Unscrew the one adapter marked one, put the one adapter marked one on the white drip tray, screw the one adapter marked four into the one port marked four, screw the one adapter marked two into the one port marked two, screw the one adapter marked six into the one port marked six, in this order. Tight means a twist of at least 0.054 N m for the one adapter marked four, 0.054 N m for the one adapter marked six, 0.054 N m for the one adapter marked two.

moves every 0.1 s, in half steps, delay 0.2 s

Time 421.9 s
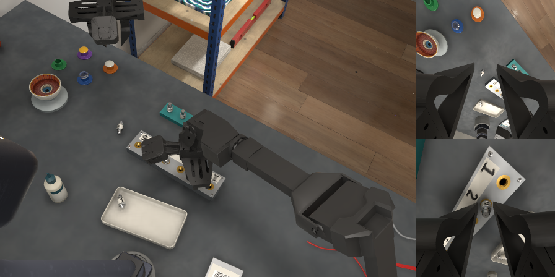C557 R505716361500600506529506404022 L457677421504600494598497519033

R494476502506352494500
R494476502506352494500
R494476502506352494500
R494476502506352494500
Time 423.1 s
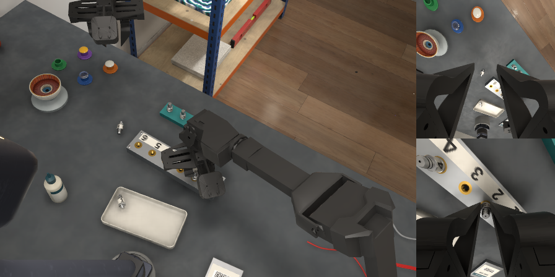C557 R505716361500600507597498525013 L457677421504600494598497519033

R492476504503648516500
R490476505503648516500
R490476505503648516500
R490476505503648516500
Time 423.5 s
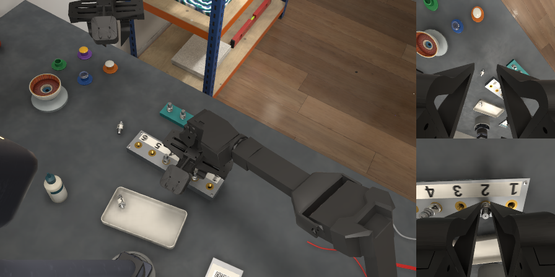C557 R505716361500600506584503446013 L457677421504600494598497519033

R488476505503648518500
R488476505503648518500
R490476505503648518500
R488476505503648518500
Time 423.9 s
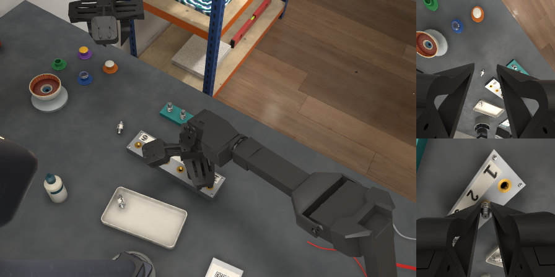C557 R506716360501600506517506402013 L457677421504600494598497519033

R488474507503648518500
R488476507503648516500
R488476507505648516500
R488476507505648516500
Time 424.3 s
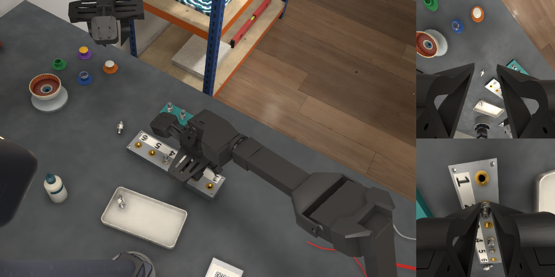C557 R505716360500600506438505421013 L457677421504600494598497519033

R490476507505648516500
R490476507505648516500
R490476507505648516500
R490476507505648516500
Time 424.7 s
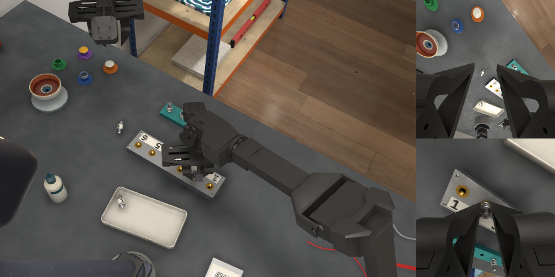C557 R505716360500600506400501493013 L457677421504600494598497519033

R492476506505648516500
R492476506505648516500
R492476506503646516500
R492476506503646516500
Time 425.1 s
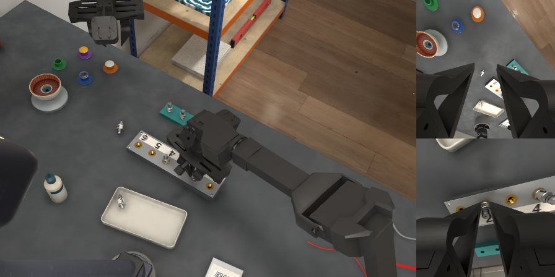C557 R505716360500600506428496569013 L457677421504600494598497519033

R492476506503648516500
R492476506503648516500
R494476506503642516500
R494476506503602512500
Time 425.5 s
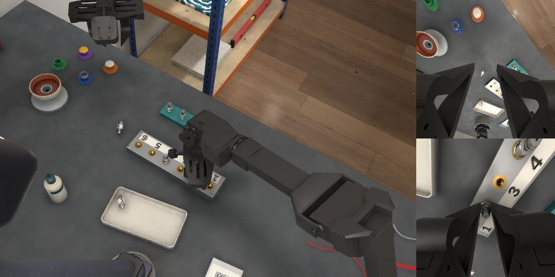C557 R505716360500600506502494600013 L457677421504600494598497519033

R494476504505558510500
hold
hold
R494476504506456502512
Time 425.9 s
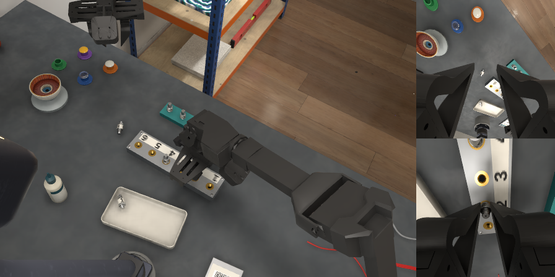C557 R505716361500600506554495584013 L457677421504600494598497519033

R492478504506408498500
R492476504506370496500
R492476504506358494500
R492476504506354494500
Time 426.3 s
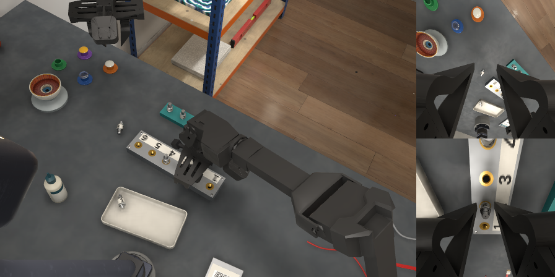C557 R505716361500600507538494592025 L457677421504600494598497519033

R492476504506352494500
R492476506506352494500
R492476506506352494500
R492476506506354494500
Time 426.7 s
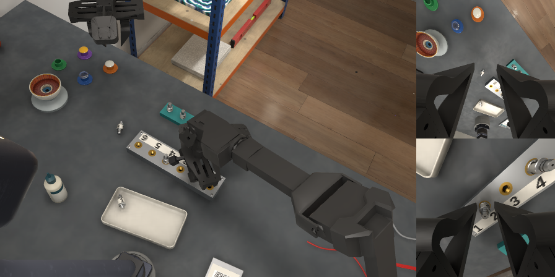C557 R505716361500600507450494586025 L457677421504600494598497519033

R494478504506354494500
R494478504506354494500
R496478504506352494500
R496478504506352494500
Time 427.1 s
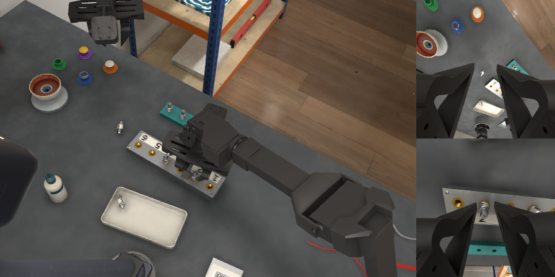C557 R505716361499600507402498521025 L457677421504600494598497519033

R496478504506352494500
R496478504506354494500
R496478504506354492500
R496478504506354492500
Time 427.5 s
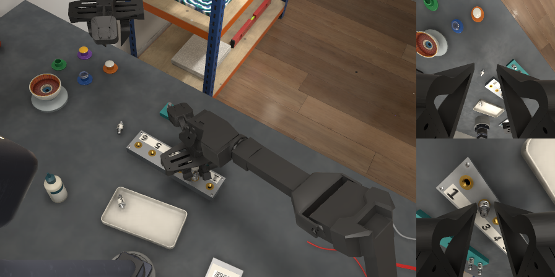C557 R505716360499600506413502451025 L457677421504600494598497519033

R496478506506352492500
R496478506506352492500
R494478506506352494496
R494478506506352494500
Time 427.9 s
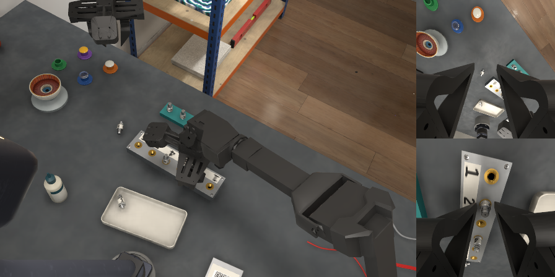C557 R505716360499600506487506401025 L457677421504600494598497519033

R494478506506352494500
R494478506506354494500
R494478506506354494500
R494478506506354494500
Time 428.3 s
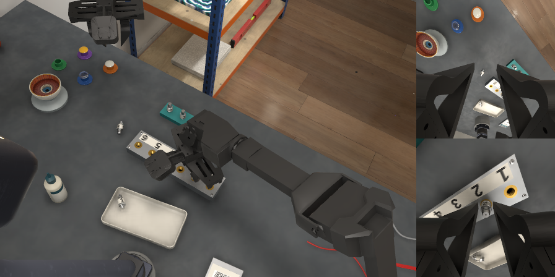C557 R505716360500600506557505418021 L457677421504600494598497519033

R494478506506352494500
R494480506506352494500
R494480506506360494486
R494480506506396496500
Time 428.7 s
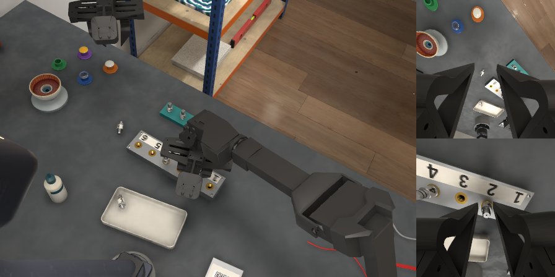C557 R505716360500600506600501497021 L457677421504600494598497519033

R494480506506446500500
R492480504504520506500
R492478504503582510500
R492478502503624514500
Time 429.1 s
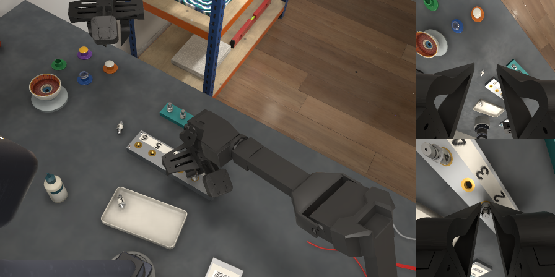C557 R505716361500600506588497547013 L457677421504600494598497519033

R492478502503642514500
R492480502503646516500
R490480501503648516500
R490480503503648516500
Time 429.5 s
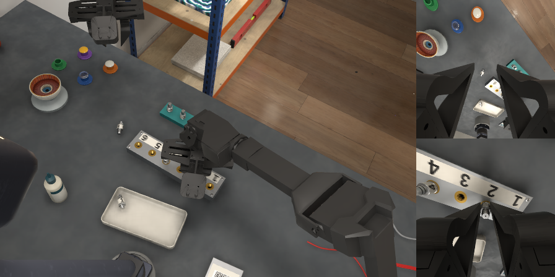C557 R505716361500600506599501484013 L457677421504600494598497519033

R490480503503648516500
R488480503503646516500
R488478503503646516500
R488480505503646516500
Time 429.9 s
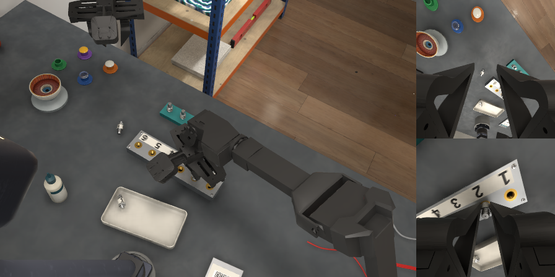C557 R505716361500600506563505422013 L457677421504600494598497519033

R488480505503646516500
R488480505503648516500
R488480505503648518500
R488480505503648518500
